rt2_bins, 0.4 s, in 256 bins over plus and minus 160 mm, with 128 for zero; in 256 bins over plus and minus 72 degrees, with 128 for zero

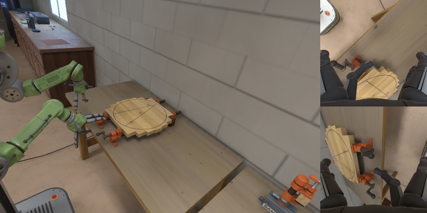R 390 -87 137, 61 0 -79, -79 0 -61, 126, tips 18 -98 131, 18 104 128, -18 8 147, -18 -102 129. L 461 206 177, 22 26 -94, 60 72 34, 126, tips 19 98 131, 18 -101 130, -18 -8 146, -18 101 131. Base. Camera 137 -863 807, 59 62 -52, 77 -63 13

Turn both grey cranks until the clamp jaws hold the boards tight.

0 127 122 111 128 121 128 0 128 128 128 128 128 128 128 128 128 128 128 128 97 99 110 146 112 78 0 128 128 128 128 126 126 128 128 128 128 130 126 128 128 128
